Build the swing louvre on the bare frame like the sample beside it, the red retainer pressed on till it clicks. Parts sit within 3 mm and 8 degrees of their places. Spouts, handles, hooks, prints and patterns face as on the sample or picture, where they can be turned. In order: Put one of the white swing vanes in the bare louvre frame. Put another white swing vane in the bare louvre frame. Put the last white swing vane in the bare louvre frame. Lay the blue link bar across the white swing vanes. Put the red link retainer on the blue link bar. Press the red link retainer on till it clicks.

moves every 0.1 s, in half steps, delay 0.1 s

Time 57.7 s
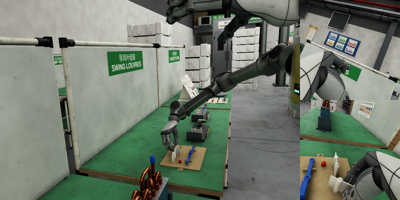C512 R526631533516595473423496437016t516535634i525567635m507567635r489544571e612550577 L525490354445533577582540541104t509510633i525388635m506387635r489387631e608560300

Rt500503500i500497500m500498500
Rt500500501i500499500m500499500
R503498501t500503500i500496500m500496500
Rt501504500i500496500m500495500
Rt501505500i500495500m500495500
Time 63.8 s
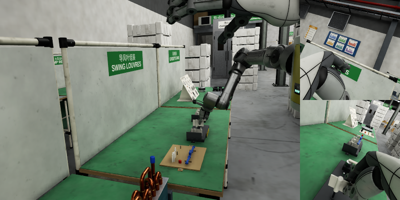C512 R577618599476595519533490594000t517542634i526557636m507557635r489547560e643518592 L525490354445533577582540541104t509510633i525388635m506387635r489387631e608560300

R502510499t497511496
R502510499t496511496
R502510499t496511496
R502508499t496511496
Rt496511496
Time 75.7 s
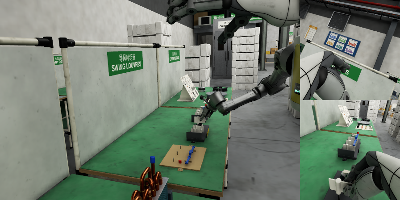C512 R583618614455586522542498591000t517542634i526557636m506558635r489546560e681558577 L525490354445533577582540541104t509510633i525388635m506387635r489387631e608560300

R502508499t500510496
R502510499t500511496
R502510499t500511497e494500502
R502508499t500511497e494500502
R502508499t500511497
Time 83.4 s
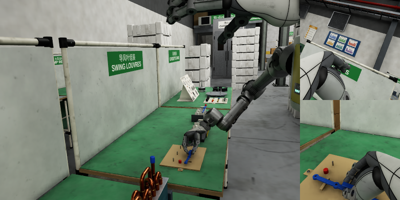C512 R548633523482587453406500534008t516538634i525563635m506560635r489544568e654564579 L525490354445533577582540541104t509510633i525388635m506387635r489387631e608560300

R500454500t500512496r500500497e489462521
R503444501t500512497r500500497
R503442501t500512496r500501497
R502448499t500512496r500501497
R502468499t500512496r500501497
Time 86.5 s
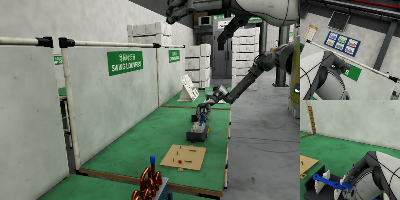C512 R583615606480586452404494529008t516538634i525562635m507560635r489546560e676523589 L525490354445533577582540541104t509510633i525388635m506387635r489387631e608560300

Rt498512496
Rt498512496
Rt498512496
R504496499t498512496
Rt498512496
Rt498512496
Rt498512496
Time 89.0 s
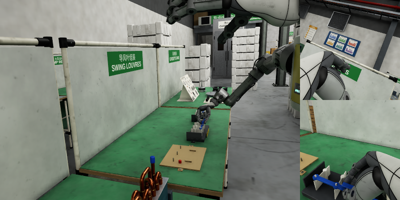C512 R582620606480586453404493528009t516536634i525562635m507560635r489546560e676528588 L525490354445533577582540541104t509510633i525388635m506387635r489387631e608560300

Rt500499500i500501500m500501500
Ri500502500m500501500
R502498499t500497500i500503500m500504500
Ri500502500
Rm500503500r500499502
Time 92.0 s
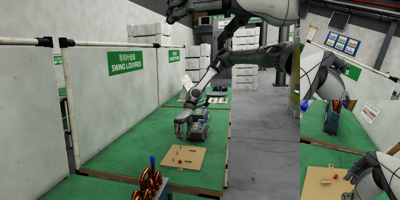C512 R539612519504600493423499436027t515529634i525572635m507572635r489544571e615515586 L525490354445533577582540541104t509510633i525388635m506387635r489387631e608560300

R464530424509476507500e420530458
R479548452506486504500e447544467
R493556477503492503500e470546477
R500550494
R503532501
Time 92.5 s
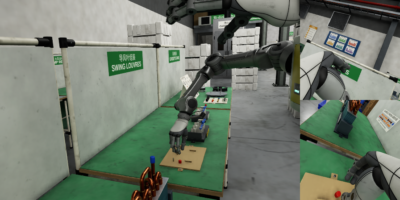C512 R532623505500600501435501424027t515529634i525572635m507572635r489544571e596523576 L525490354445533577582540541104t509510633i525388635m506387635r489387631e608560300

hold
hold
hold
R500512500498502501500
R498528501
R501538502
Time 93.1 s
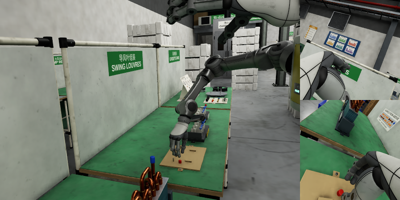C512 R532626505500600500435500424027t515529634i525572635m507572635r489544571e596527575 L525490353445533577582540541104t509510633i525388635m506387635r489387631e608560300

R501536502t500502500i500498500m500498500
R502532499t500503500i500499500m500499500
R502524499t501508499i500497499m500497499r500500499
Rt500501500i500499500m500499500r500500501
Rt500503499i500498499m500498499r500500499
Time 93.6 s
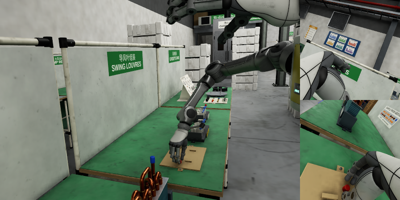C512 R532635505500600500434500425022t516533634i525571635m507571635r489544571e596535574 L525490354445533577582540541104t509510633i525388635m506387635r489387631e608560300

Rt499497501i500500501m500500501r500500501
Rt500499500m500499500
Rt500502501i500497501m500496501
Rt501504500i500494500m500495500
Rt501504500i500493499m500495500
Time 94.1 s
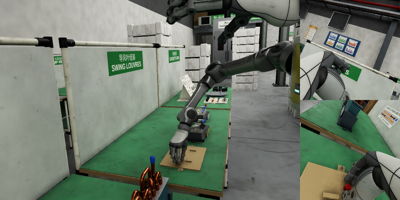C512 R532636505500600500434500425018t516534634i525568636m507567635r489544571e596535574 L525490354445533577582540541104t509510633i525388635m506387635r489387631e608560300

Rt501505500i500493500m500495500
Ri500494500m500495500
Rt500499500i500495500m500497500
R502500499t500504499i500498499m500498499
Rt501509497i499498498m500497498r500500498
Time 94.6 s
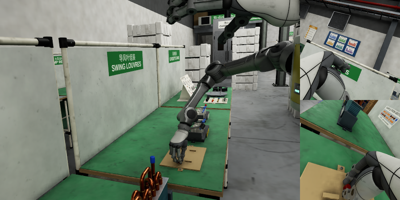C512 R532636505500600500434500425009t516536635i526560636m507562636r489544571e596535574 L525490354445533577582540541104t509510633i525388635m506387635r489387631e608560300

Rt502515495i499497498m500496497r500500497
R503496501t501513496i499496498r500500497
R503486501t501511497i499494498m499494498r500500497
R502470499t501510497r500500497
R502454499t501510497r500500497
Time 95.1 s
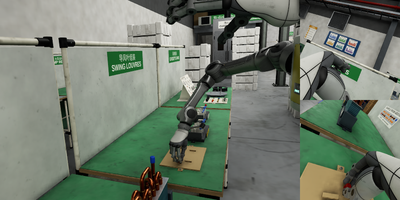C512 R532634505500600500434500425006t517539634i526561635m507562635r489544567e596534574 L525490354445533577582540541104t509510633i525388635m506387635r489387631e608560300

R502442499
R503442501t501511496r500501497
R502448499t501511496
R502468499t501510497r500501497
Rt500510497r500501497
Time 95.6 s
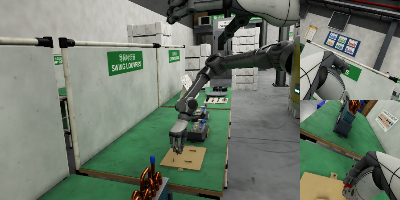C512 R532621505499600500434499425006t517539634i526561635m506562636r489545563e597524576 L525490354445533577582540541104t509510633i525388635m506387635r489387631e608560300

Rt500510497
Rt500510497r500501499
R502498499t500511497r499501499
Rt500511497
R502484499t500511497
R503462501t500510497
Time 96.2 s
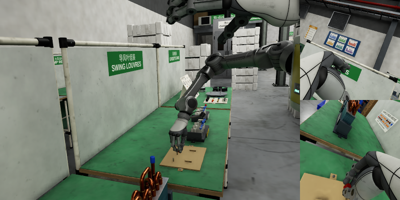C512 R532621505500600500434500425006t517539634i526561635m506562636r489546560e597523576 L525490354445533577582540541104t509510633i525388635m506387635r489387631e608560300

R510448515500506500500t500510496
R524446540500516500500t500510496
R529458553500520500500t500510497
R524478544500518500500t500510497
R519496533499514498500t500510497
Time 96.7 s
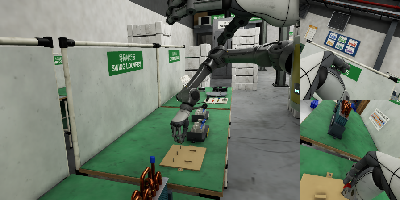C512 R535610512499600500428499431006t517539634i526561635m506562635r488546560e603512581 L525490354445533577582540541104t509510633i525388635m506387635r489387631e608560300

R515500527500512500500t500511497m500495497
R515500527500510500500t500511497
R515498528500510500500t500511497
R517500528499510498500t500510497e507482502
R518500523500510500500t500510497e482454488
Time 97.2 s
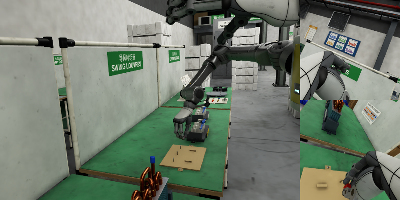C512 R539610520500600499421499439006t517539634i526561635m506562635r488546560e609508583 L525490354445533577582540541104t509510633i525388635m506387635r489387631e608560300

R518500530502514499500t500510497e462422474
R520496541502518499500t500511497e462416468
R525496553502520499500t500511497e481434479
R530500555502522499500t500511497e504462494
R535500562500524500500t499511496
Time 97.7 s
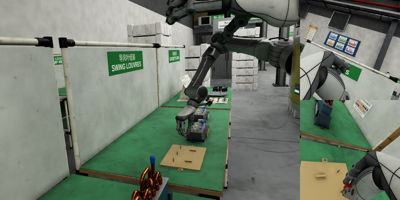C512 R543610529500600499413499450006t517539634i526561635m506562635r488546560e604492579 L525490353445533577582540541104t509510633i525388635m506387635r489387631e608560300

R544502582500532500500t499511496e556494523
R552502602500540500500t499510496e586500533
R557500613500544500500t499510497e601508534
R559500614500544500500t499510497m500495498e606510530
R559500614502546499500t499510497e601510523
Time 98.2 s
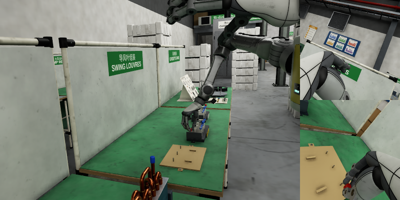C512 R554610551500600499402499478006t517539634i526561635m506562635r488546560e621490585 L525490354445533577582540541104t509510633i525388635m506387635r489387631e608560300

R558500613502546499500t499511497e592508516
R557500613502546499500t499511497e578504508
R557500613501546502500t499511497e563498503
R557500613501544502500t499511496e549494500
R557500615502544499500t499511496
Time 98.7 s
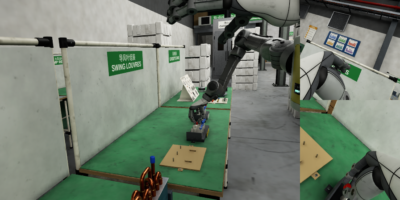C512 R569610580500600499402500519006t517539634i526561635m507562635r488546560e645491589 L526490354445533577582540541104t509510633i525388635m506387635r489387631e608560300

R557500613502544499500t499510496
R557500613500546500500t499510497
R558500613500546500500t499510497
R555500610502544499500t499510497
R551504598502538499500t499511497
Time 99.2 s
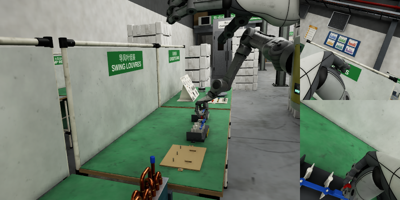C512 R583610610500600499417501556006t517539634i526561635m507562635r488546560e652489588 L525490354445533577582540541104t509510633i525388635m506387635r489387631e608560300

R541508578502532499500t499511497
R528516549502520499500t499511497
R514518525502510499500t499510497
R509520512502504499500t499510496
R506514504t499511496
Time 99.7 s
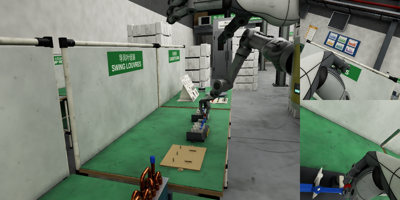C512 R591613627500600499433501574006t517539634i526561635m507562635r488546560e651490588 L525490354445533577582540541104t509510633i525388635m506387635r489387631e608560300

R504506500500502500500t499511496
Rt499510497
Rt498510497
R502498499t498510497
R500500500501498502500t498511497e506508504
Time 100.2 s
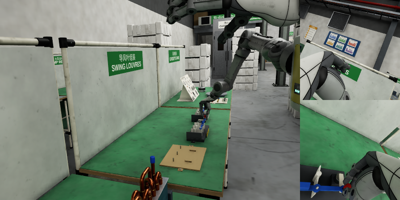C512 R592615628500600499434501575006t517539634i526561635m507562635r488546560e650491589 L526490354445533577582540541104t509510633i525388635m506387635r489387631e608560300

R499502503t498511497e508512503
R501508502t498511497e506514504
R500508500t498511496
R502510499t498511496
R502510499t498511496
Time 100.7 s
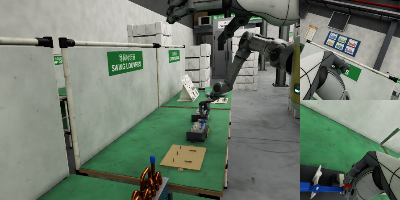C512 R591617628500600500433500574006t517539634i526561635m507562635r488546560e651494589 L526490354445533577582540541104t509510633i525388635m506387635r489387631e608560300

Rt498511497
Rt498511497
Rt498511496
Rt498511496
Rt498510497m500496499
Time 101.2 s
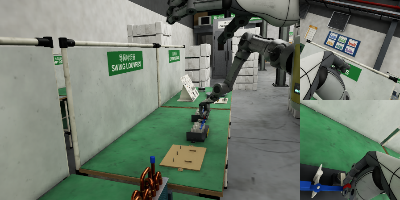C512 R591618628500600500433500574006t517539634i526560635m507561635r488546560e650495590 L525490354445533577582540541104t509510633i525388635m506387635r489387631e608560300

Rt499504499i499498499m500498499
Rt500500501i500501500m500501500
Rt500499500
Ri500501500m500501500
Rt500500499i500501500m500501500
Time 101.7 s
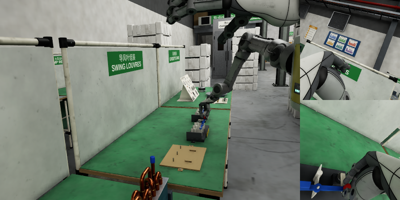C512 R591618628500600500433500574009t516537635i526561635m507562635r488546560e650495590 L525490354445533577582540541104t509510633i525388635m506387635r489387631e608560300

R502500499t500499500i500502500m500503500
Rt499495500i500507500m500506500r500499502
Rt499494500i500507500r500499505
Rt499496500i500505500r501498508
Rt500499500r501498507
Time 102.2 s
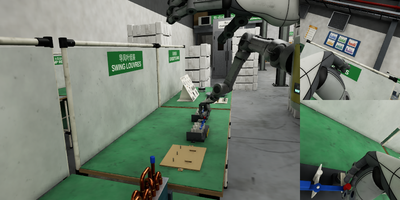C512 R591618628500600500433500574019t516533634i526568635m507568635r488545562e650495590 L525490354445533577582540541104t509510633i525388635m506387635r489387631e608560301

R502486499t500501500m500501500r500499505
R503472501502500499500t500502500r500499504
R501472502t501505500i500496500m500496500
R502484499t501505500
Rt501505500i500495500m500496500
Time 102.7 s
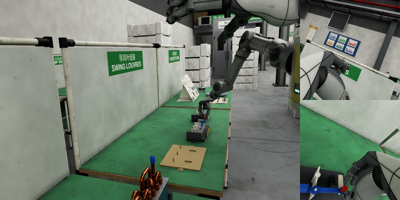C512 R591614629500600500433500574019t516533634i526569635m507568635r489543571e651492589 L525490354445533577582540541104t509510633i525388635m506387635r489387631e608560300

Rt501505500i500495500m500496500
Rt501504500i500495500m500496500
Rt501504500i500495500m500496500
Rt501504500i500495500m500495500
Rt501504500i500495500m500496500
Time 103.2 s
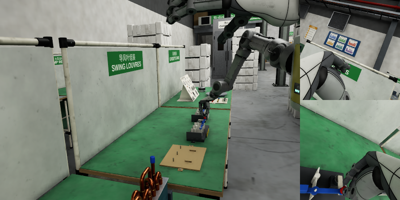C512 R591614629500600500433500574004t517541634i526561635m507561635r489543571e651492589 L525490354445533577582540541104t509510633i525388635m506387635r489387631e608560300

Rt501504500i500495500m500495500
Rt500502499i499498499m500499499
R502502499t501509497i498495498m500496498r500501498
R502508499t502516494i497492497m499493497r500500497
R502512499t501513496i498493498m500494498r500500497
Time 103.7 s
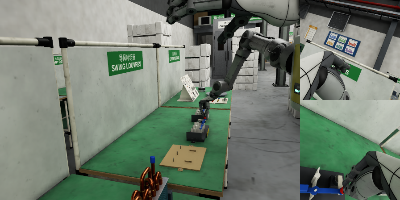C512 R591614629500600500433500574000t518545634i525556635m507556634r489543571e651492589 L525490354445533577582540541104t509510633i525388635m506387635r489387631e608560300

R504516499t500505499i500496499m500499500r500500497
R502522499t501512495i499493497m500497498r500500497
R503526501t502519492i497489496m499494497r500500497
R501530502t502519492i497490496r500500497
R500534504t502517493r500501497
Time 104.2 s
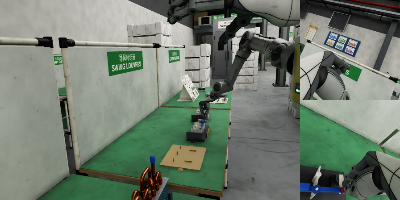C512 R591616628500600501433499574000t518546634i526555635m506553633r489543566e651494589 L526490353445533577582540541104t509510633i525388635m506387635r489387631e608560301

R501534504t502519493r500501497
Rt502519492
Rt502519493r500501498
Rt502519493
R500532504t502518493r500501499
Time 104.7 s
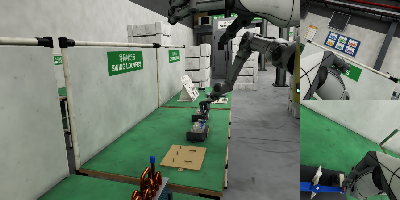C512 R591616628500600501433499575000t518546634i526555635m506550632r489545562e650495590 L526490352445533577582540541104t509510633i525388635m506387635r489387631e608560301

R500524504t501513495i498493497m501500500r500502499
R500512504t501509497i498495498m501501501
R500500504t500507498i499496499m501502502
R501490504t500506498i499497498m500502501
R503488501t500504498i499499499m500504501r500499502
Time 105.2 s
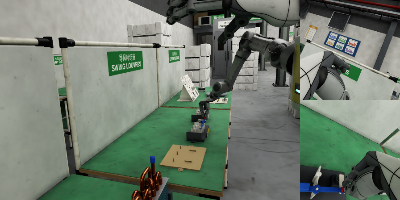C512 R591615628500600500433500574000t518545634i526555636m507551633r489547560e651494589 L525490354445533577582540541104t509510633i525388635m506387635r489387631e607560301

Rt499496499i500506500m500510501r500498505
Rt498488501i500513501m500515502r500496508
Rt498486501i501512501m500514502r500499507
Ri500508500r500499506
hold
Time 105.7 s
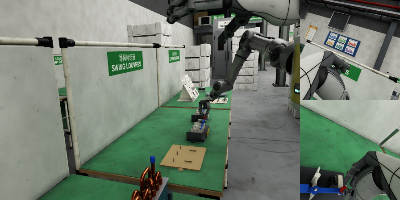C512 R591614628500600500433500574017t516535634i526568636m507568635r489544569e651492589 L526490354445533577582540541104t509510633i525388635m506387635r489387631e608560300

hold
R502498499
R502504499
R502512499
R504518499
R504518499
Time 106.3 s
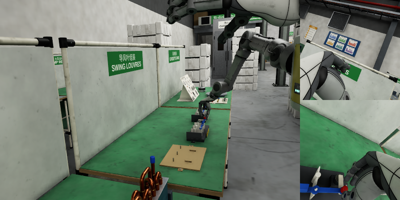C512 R591616629500600500433500574021t516532634i526569636m507569636r489543571e651493589 L526490354445533577582540541104t509510633i525388635m506387635r489387631e608560300

R502512499
hold
hold
Rt500501500i500498500m500499500
Rt501505500i500495500m500495500
Ri500494500m500494500
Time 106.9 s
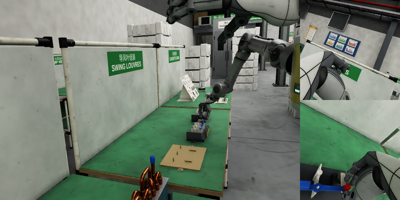C512 R591618628500600500433500574020t516532634i526568636m507569636r489543571e650495590 L525490354445533577582540541104t509510633i525388635m506387635r489387631e608560300

Rt501505500i500494500m500494500
Rt500499500i500494500m500494500
Rt500499500i500494500m500494500
Rm500494500
Rt500503499i499497499m500499499
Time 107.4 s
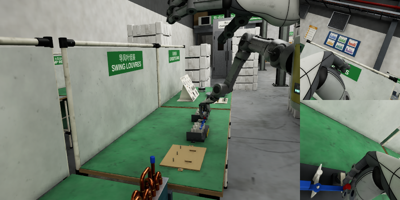C512 R591618629500600500433500574009t516535635i526560636m507560636r489543571e650495590 L525490354445533577582540541104t509510633i525388635m506387635r489387631e608560300

Rt501504499r500500499
R503494497r500500498
R504488499m500499499
R504488499
hold
hold
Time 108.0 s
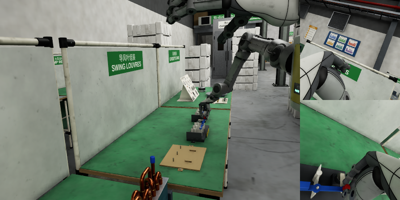C512 R591618628500600500433500574008t516536634i526560636m507560635r489543569e650494590 L525490354445533577582540541104t509510633i525388635m506387635r489387631e608560300

R502494499t500502500r500500499
Rt500501500i500499500m500499500
Rt500500499i500501500m500501500r500500501
Rt500500499r500500501
Rt500499500i500501500m500501500
Rt500498500i500501500m500501500
Rt500497500i500502500m500502500
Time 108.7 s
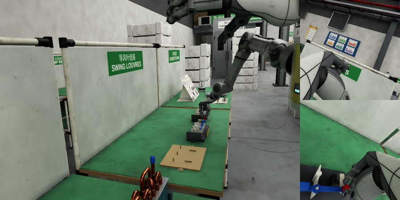C512 R591617628500600500433500574011t516535634i526562636m507561636r489543569e650494589 L525490354445533577582540541104t509510633i525388635m506387635r489387631e608560300

Rt499496500i500504500m500505500
Rt500498500i500506499m500506499r500500501
Rt500500501m500505500
Rt500502500i499502499m500502500r500500501
R504482499t500499500i499504500m500504500r500500501
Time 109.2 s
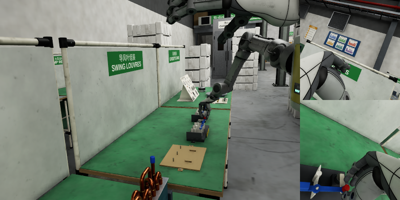C512 R591617628500600500433500574020t515532634i526568635m507568635r489543570e650494589 L525490354445533577582540541104t509510633i525388635m506387635r489387631e608560300

R504462499501500502500t499495500i500507500m500507500
R509452496503500503500t499492500i500508500m500508500
R514458492506498504500i500506500
R518464491507500506500
R522464491507500508500m500501500e526474490
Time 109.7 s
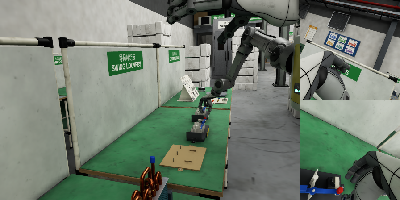C512 R593608628498600504433496574035t514525634i525576635m507576635r489543571e653487588 L526490354445533577582540541104t509510633i525388635m506387635r489387631e608560300

R532462488511500511500e542476488
R542458482517498517500e556476485
R550458479517500517500e560480483
R542468482514500514500e546486486
R527478487511500511500e529492491
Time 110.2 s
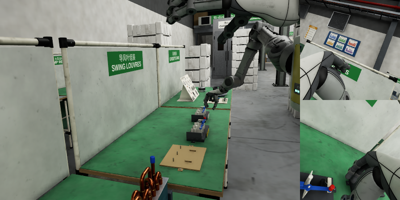C512 R601599625486598515434480573036t514525634i525577635m507577635r489543571e663481584 L526490354445533577582540541104t509510633i525388635m506387635r489387631e608560300

R514490492
hold
hold
hold
hold
